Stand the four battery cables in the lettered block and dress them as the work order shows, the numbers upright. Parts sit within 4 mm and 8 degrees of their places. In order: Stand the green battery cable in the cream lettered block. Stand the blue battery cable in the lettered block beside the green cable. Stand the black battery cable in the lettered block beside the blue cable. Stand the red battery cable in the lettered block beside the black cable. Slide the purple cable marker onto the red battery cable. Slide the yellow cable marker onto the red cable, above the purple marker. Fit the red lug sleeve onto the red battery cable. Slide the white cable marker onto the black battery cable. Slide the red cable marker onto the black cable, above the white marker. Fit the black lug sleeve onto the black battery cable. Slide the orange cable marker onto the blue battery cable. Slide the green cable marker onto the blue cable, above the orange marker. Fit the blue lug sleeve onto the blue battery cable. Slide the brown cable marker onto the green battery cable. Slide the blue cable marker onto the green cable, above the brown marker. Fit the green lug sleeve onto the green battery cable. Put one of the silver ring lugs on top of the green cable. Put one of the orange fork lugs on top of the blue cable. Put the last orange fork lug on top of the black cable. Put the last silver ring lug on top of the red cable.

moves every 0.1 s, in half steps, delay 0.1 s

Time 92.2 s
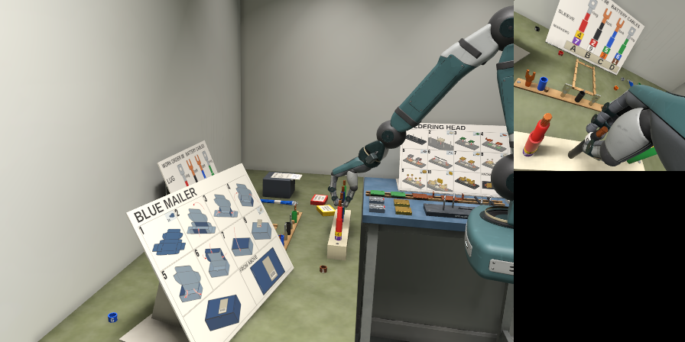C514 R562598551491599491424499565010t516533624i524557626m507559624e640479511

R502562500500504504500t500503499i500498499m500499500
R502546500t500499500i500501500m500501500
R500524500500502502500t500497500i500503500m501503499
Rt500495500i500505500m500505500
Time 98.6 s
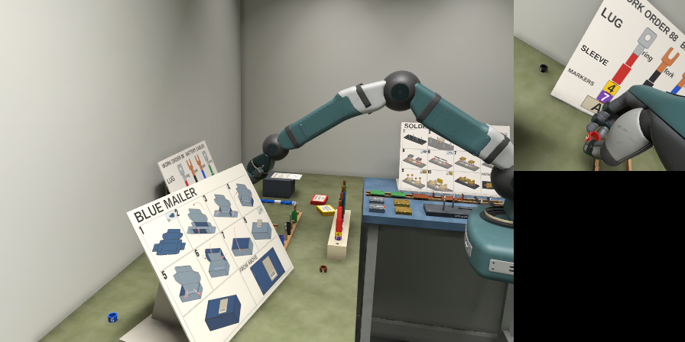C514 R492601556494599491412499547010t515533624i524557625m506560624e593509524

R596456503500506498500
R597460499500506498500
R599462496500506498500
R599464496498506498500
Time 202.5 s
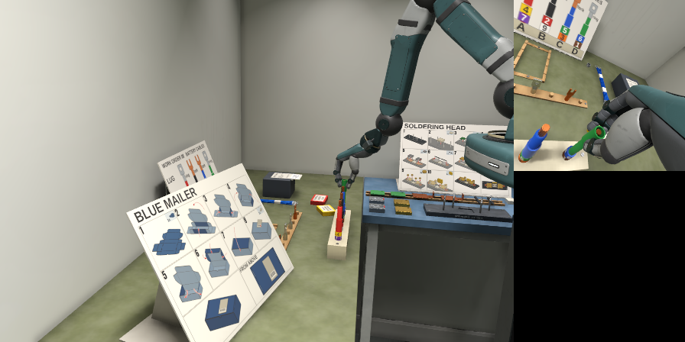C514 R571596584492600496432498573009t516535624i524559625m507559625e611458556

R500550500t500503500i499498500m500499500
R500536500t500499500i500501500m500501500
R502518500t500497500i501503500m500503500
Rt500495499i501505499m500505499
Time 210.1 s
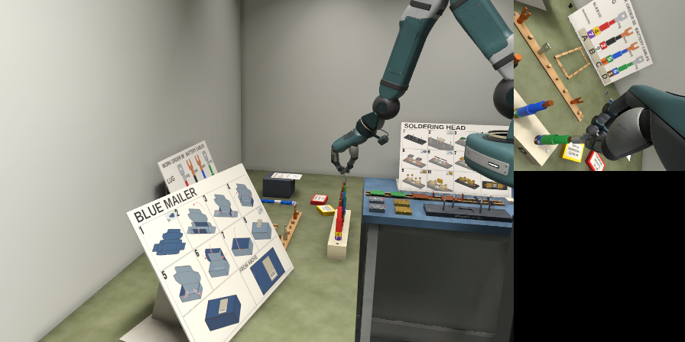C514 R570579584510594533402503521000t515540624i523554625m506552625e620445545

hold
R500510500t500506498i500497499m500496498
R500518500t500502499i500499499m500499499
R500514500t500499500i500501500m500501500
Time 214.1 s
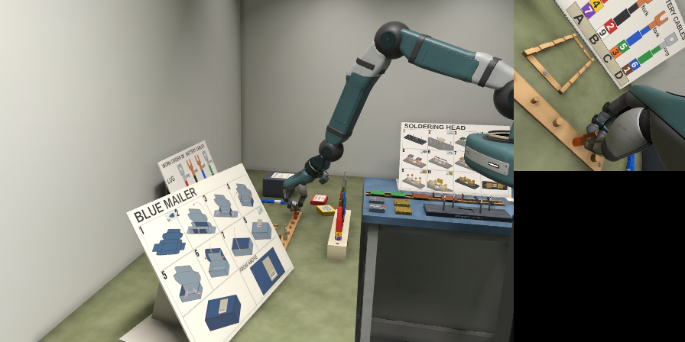C514 R533613596506598520405500530000t516538625i524555625m507552626e592483558

Rt500502499i500499500m500498499
Rt500507498i499499499m499496498
R500496500t501512496i499498498m499494497
R500480500t501512496i499496498
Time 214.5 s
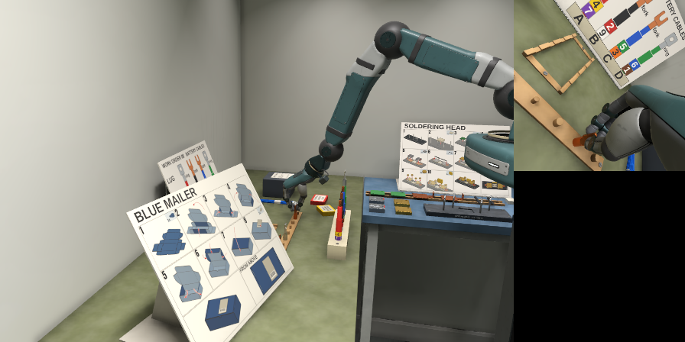C514 R533613596506598520405500530000t516539624i523554625m506551625e592483558

R502458498
R513436490t500509497
R527420477t500506498i500497499m500496498
R543420463500498500500
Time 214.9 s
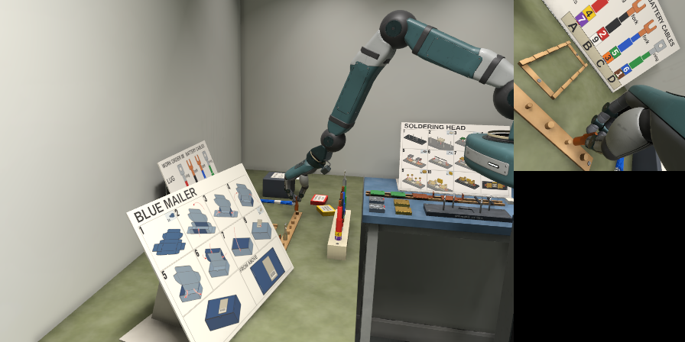C514 R536601594506598520405500530000t516540624i524554625m506551625e597472555

R556428452t500508497i499497499
R563434445500496498500t500509497m499495498
R565438443i499496499
R567440442
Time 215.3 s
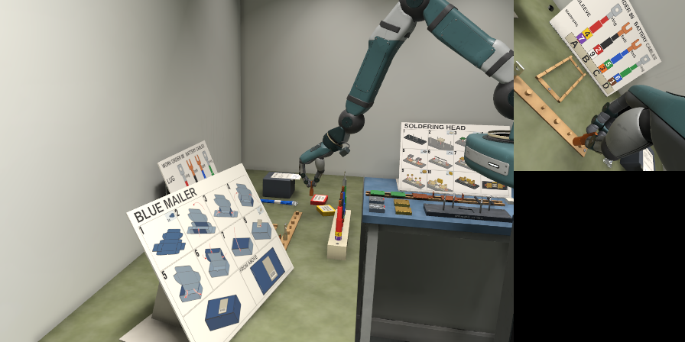C514 R548587583505598521404500527000t516540624i523554625m506551625e607456547

R567440444498498500500
R563440445500496498500
R558448449500496498500
R545474459
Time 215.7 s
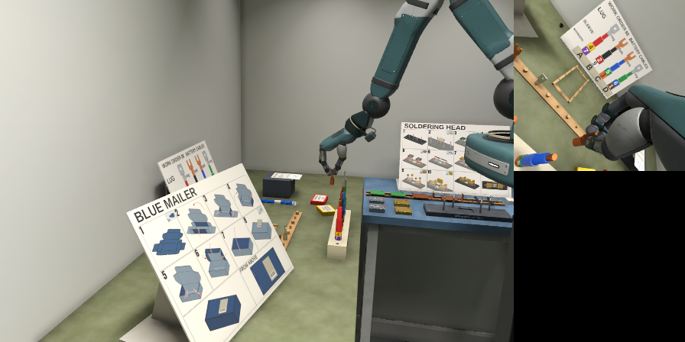C514 R563574570505598521403499525000t516539624i524554625m506551625e620443538

R529498473498498500500
R511506489t500508498i499497499m500496498
R502504498t500506498i499498499m500497498
hold
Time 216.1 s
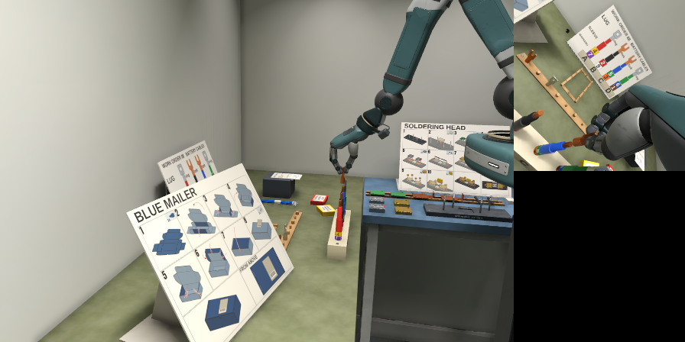C514 R565574568505598521403500524000t516539624i523554625m506551625e622442536

hold
R500500500
R502504500498498498500
R502508498498498496500
R500508498498498496500
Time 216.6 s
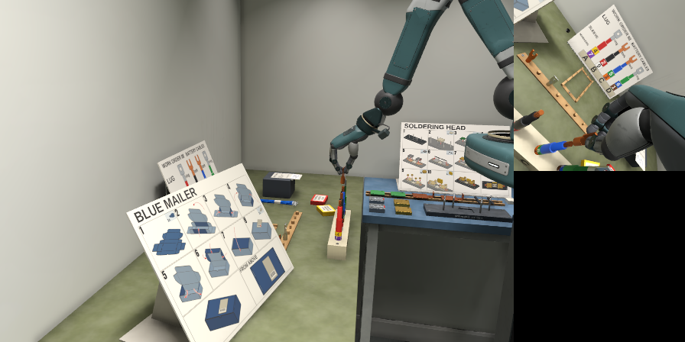C514 R566575568506598520403501524000t516539624i523554625m506551625e622442536

R500508500498498496500
R502510500
R502510500
R500510500
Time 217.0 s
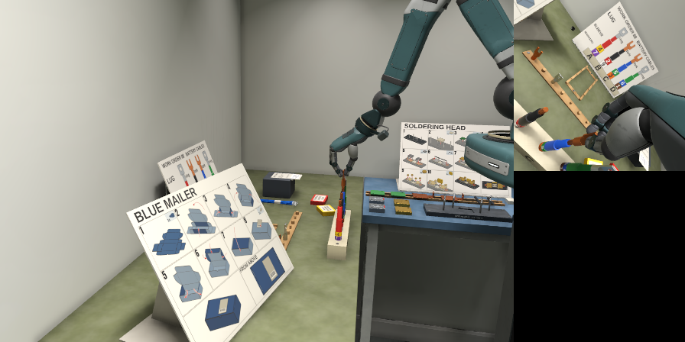C514 R566577568508598520403503523000t516539624i523554625m506551625e620443537

R500510500
hold
hold
hold
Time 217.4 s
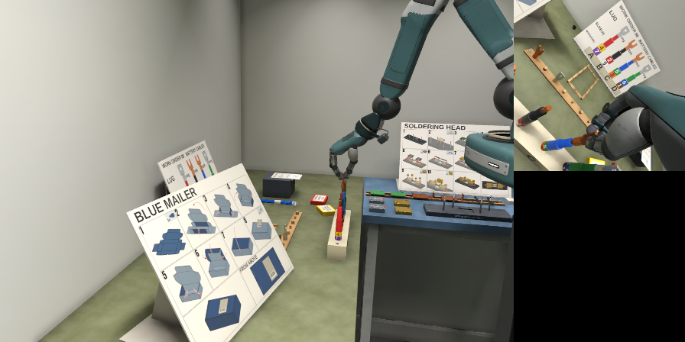C514 R566579567508598520403504523000t516539624i523554625m506551625e619444538

R498502498502494498500
R498506498504490497500
R498510496509484493500
R498510496509480493500
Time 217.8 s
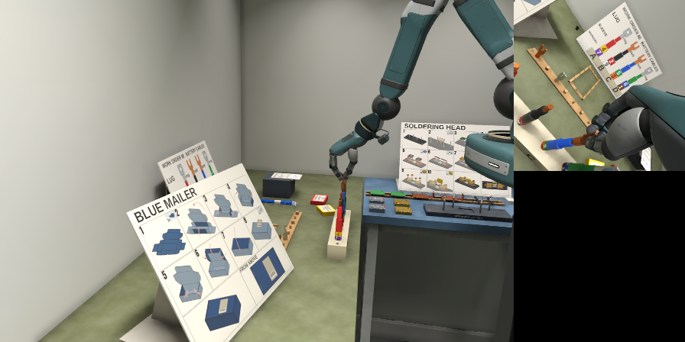C514 R566580567509597524402505517000t516539624i523554625m506551625e618444538

R498508496509482493500
R498506496507486495500t499504499m500498499
R498504498t500502500i500499500m500499500
Rt500499500i500501500m500501500
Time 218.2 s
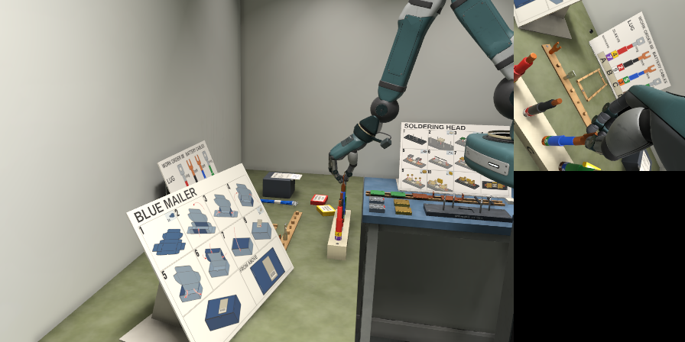C514 R565581567510595529401509507000t515539624i523554625m506551625e616445538

Rt500497500i500504500m500503500
Rt500495500i500506500m500505500
Rt500491500i500508500m500511500
Rt500495500i500505500m500509500
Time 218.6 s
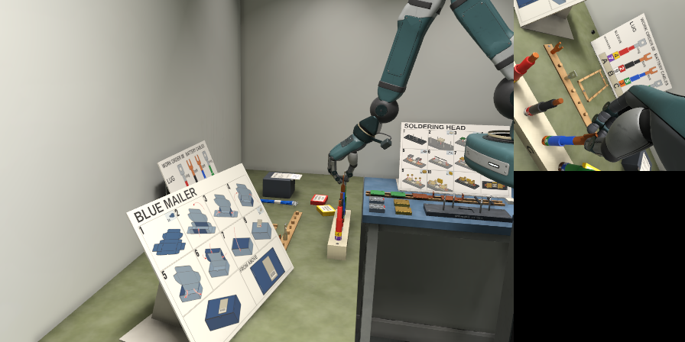C514 R565581567510595529401509507007t515535624i523559625m506555626e616445538

Rt500497500
hold
Ri501500500
hold
hold
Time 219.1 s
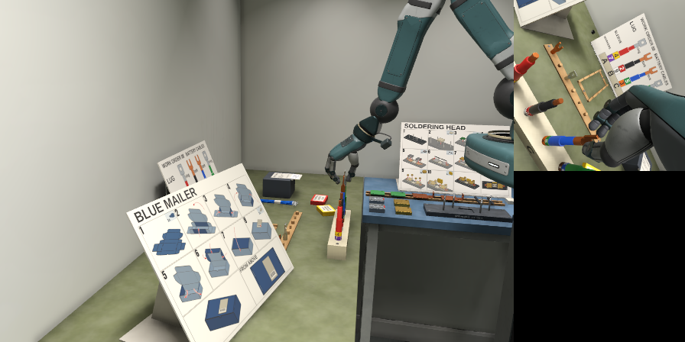C514 R565581567510595529401509507017t515531624i524562625m506563625e616445538

R500482500
R498462498
R484444486498498502500
R465444474496496503500
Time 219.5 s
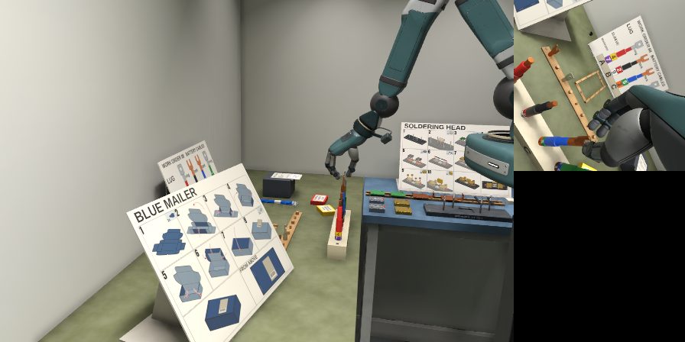C514 R564574566510595529401508507017t515531624i524562625m506563625e622441535

R444472461494494503500
R431508450494492503500
R424536445491494505500
R426548445491496505500
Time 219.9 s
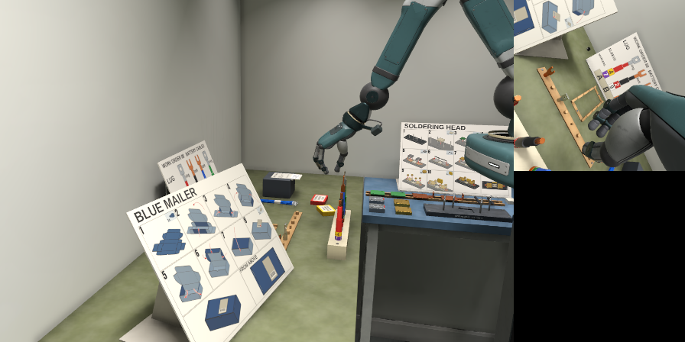C514 R551574556506597525400506502017t515531624i524562625m506563625e617443531

R430552445491496505500
R430552445491498505500
R428554445489498505500
R428554445489500505500
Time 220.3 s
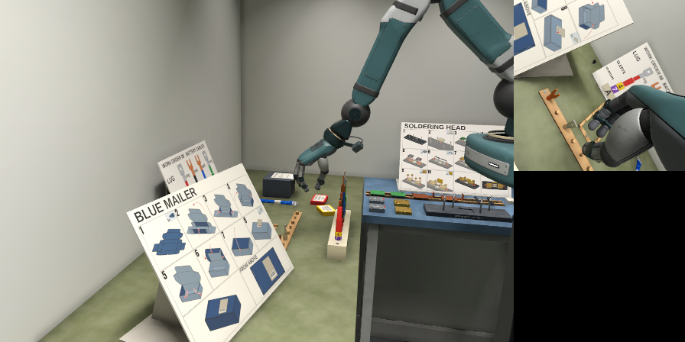C514 R536585546503598518400503500017t515531624i524562625m506563625e602453530

R430554447491500505500
R434556448491500505500
R441562455492500503500
R450564462494500503500
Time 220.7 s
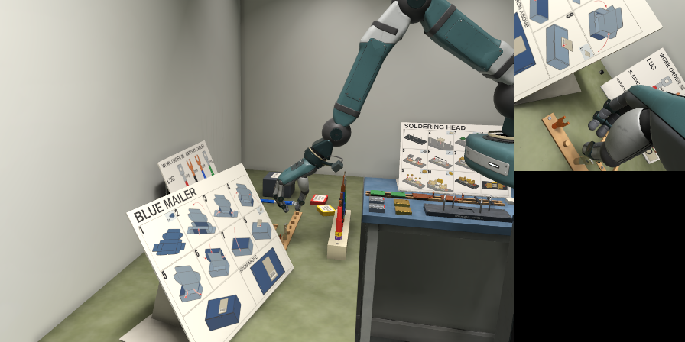C514 R522597535501599512400501500017t515531624i524562625m506563625e590466527

R469556474496502503500
R487542488
R497522496
R500508498500500500500
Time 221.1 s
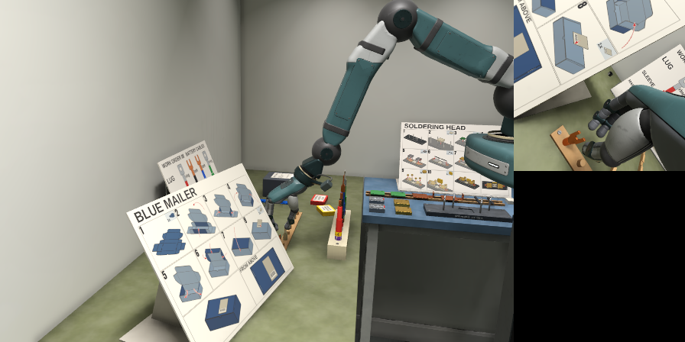C514 R518606532500600510400500500017t515531624i524562625m506563625e585474526

hold
hold
R495514495
R491528491t500505500i500496500m500495500
R493536493500498500500
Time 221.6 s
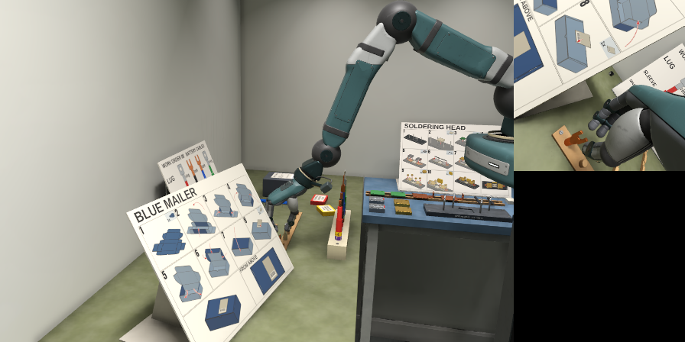C514 R517609531500600509400500500015t515532624i524562625m506562626e583477525

R498532498t500505500i500496500m500495500
R500520500t500505500i500496500m500494500
Rt500504500i500496500m500495500
Rt500505500i500496500m500494500
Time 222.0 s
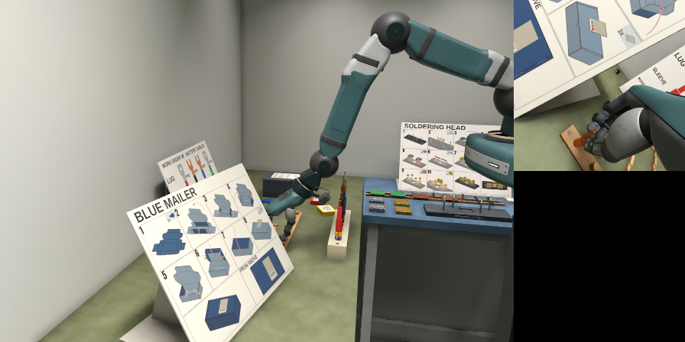C514 R517613531500600510400500499004t515537625i524557625m506556626e581480525

Rt500505500i500495500
Rt499500500i499495500m500499499
Rt500504498i499499499m500498498
Rt501509497i499499499m500496498
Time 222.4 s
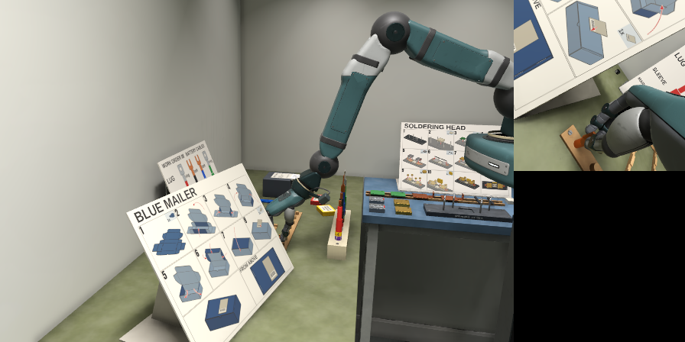C514 R517613531500600510400500499000t515538625i524553626m506553625e581480525

Rt501514495i499498498m500494497
R500496500i499496498
R500478500t501511496i499495498m499494497
R504456500
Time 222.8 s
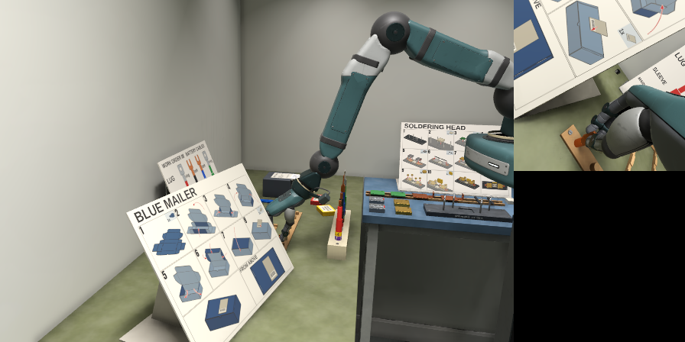C514 R517613531500600510400500499000t516541624i524554625m507553625e582479525

R521430509500502500500
R542416519500506500500
R563418530500508500500
R578430538500510500500
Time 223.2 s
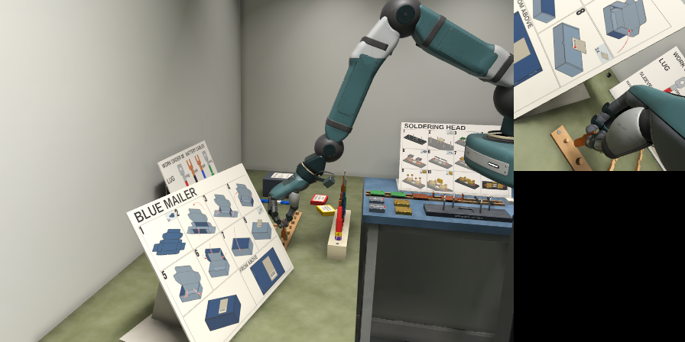C514 R522598533500600510400500502000t516541624i524554625m506553625e591464526

R586438540500512498500t501510497
R588440541500514498500
R588440543500514498500
R589442545500516500500
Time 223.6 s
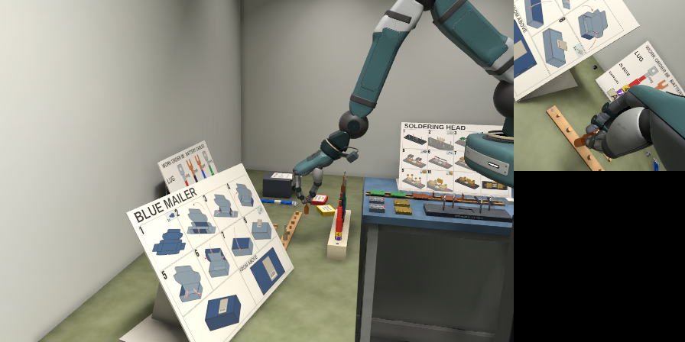C514 R542583542501600509401500512000t516541624i524554625m506553625e606450529

R588444543500516498500
R582450540500516498500
R565472532500512498500
R542498523500508498500
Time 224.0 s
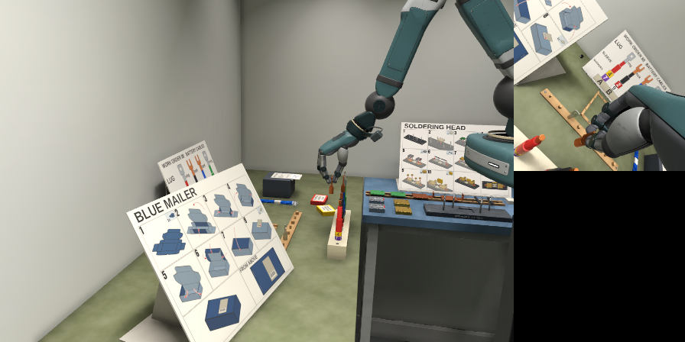C514 R557574549501600509402499522000t516541624i524554625m506553625e621441529

R518508514500504498500
hold
hold
hold
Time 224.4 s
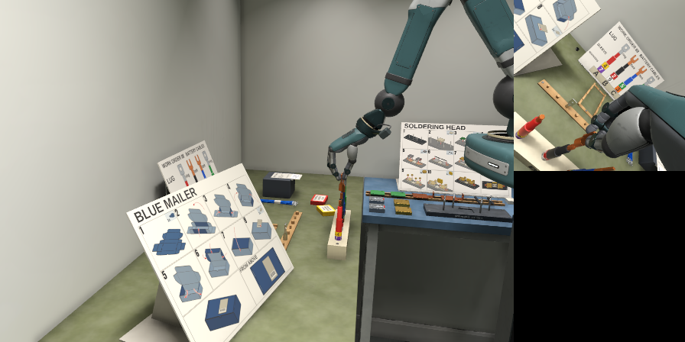C514 R561575551503600509403500524000t516541624i524554625m506553625e621441530

hold
R500502502500500498500
R502506500500498496500
R502508500502496496500
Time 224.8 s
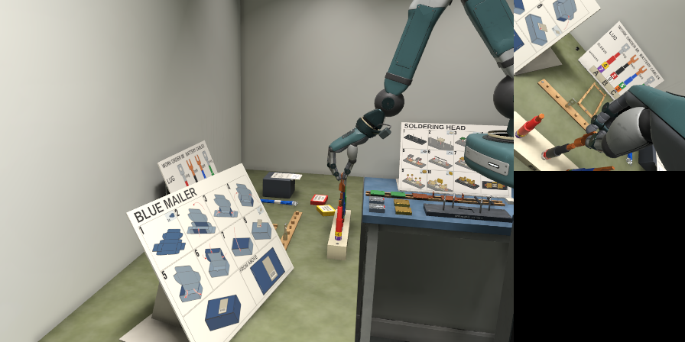C514 R561575551503600509403501524000t516541624i524554625m506553625e621441530

R502510500
R502510500500498498500
R502510500
R500508500
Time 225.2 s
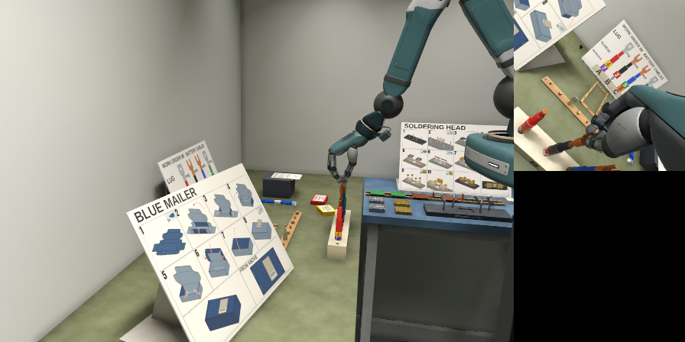C514 R562577551505599510403503522000t516541624i524554625m506553625e619442531

R500508500
R500506500
hold
hold
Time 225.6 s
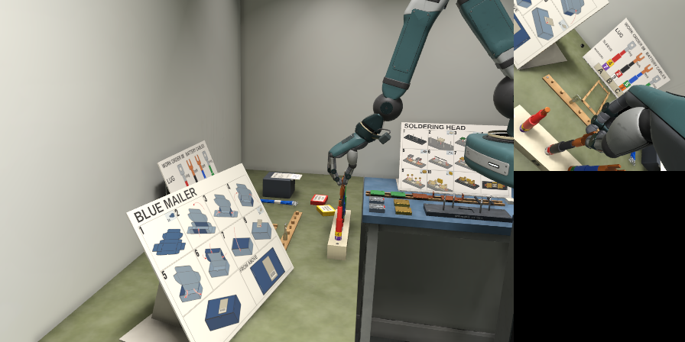C514 R562578551505599510403503522000t516541624i524554625m506553625e618443531

hold
R500504500502496500500
R498510498504492498500
R498512496506490497500
R498510498506490497500t500508497i499497499m500496498
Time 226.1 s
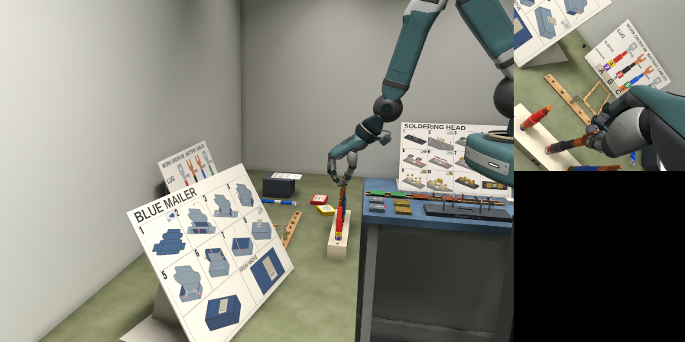C514 R562580551506599513402503517000t516541624i524554625m506553625e616444532

R500506498t500503499i500499499m500499499
Rt500499500i500501500m500501500
R500500500500500500500t500497500i500503500m500503500
Rt500495500i500505500m500505500
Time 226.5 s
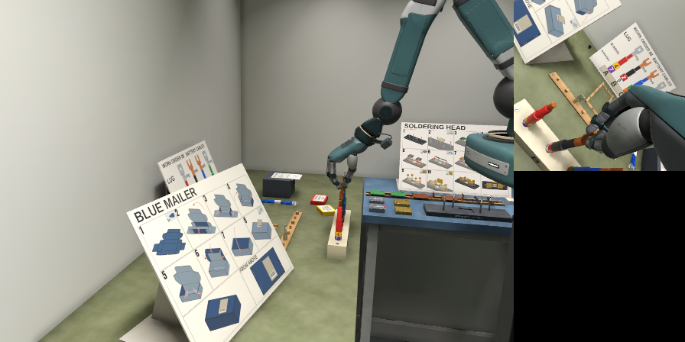C514 R562581551506599515401504515000t516539625i524555625m507554626e615444532

Rt500490500i500509500m500510500
Rt500493500i500506500m500508500
Rm500504500
hold
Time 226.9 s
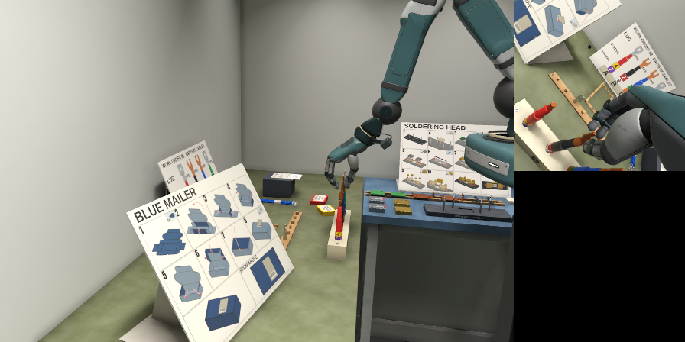C514 R562581551506599515401504515017t515531624i524563625m507563625e615444532

hold
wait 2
R500482500
R498462500
R490440501498502502500
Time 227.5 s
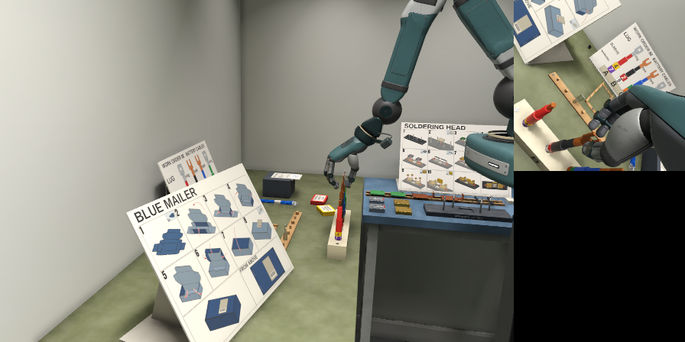C514 R561578551506599515401504515017t516531624i524563625m507563625e619442531

R475432503496504502500
R445462506494506503500
R423506507494506503500
R414544508492506503500
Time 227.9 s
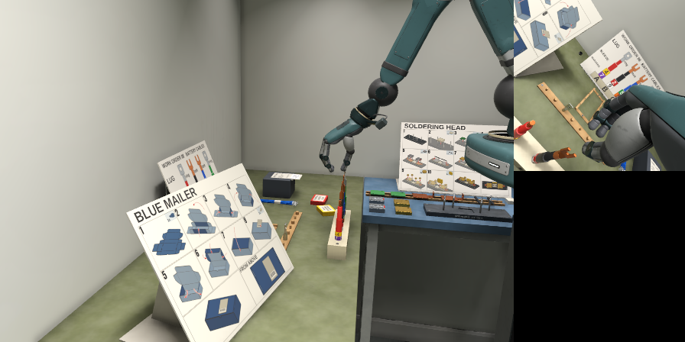C514 R554569551505599511402502518017t515531624i524563625m507563625e620441529

R421560507492508503500
R429566506491510505500
R431570506491510507500
R435576504493510507500
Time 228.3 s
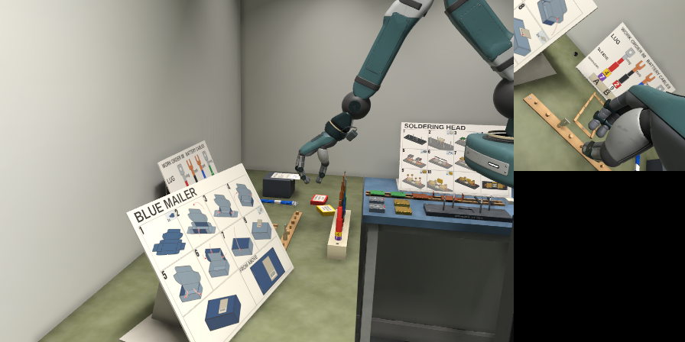C514 R536583553503600504403502525017t516531624i524563625m507563625e604453534

R441580505493508505500
R453582504493508505500
R466580502494508503500
R480566502496506503500
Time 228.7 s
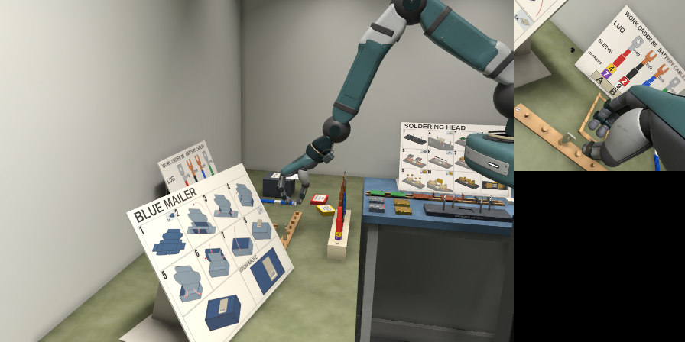C514 R526598553501600500405501530017t515531624i524563625m507563625e591468537

R490544501498504504500
R498522500
hold
hold
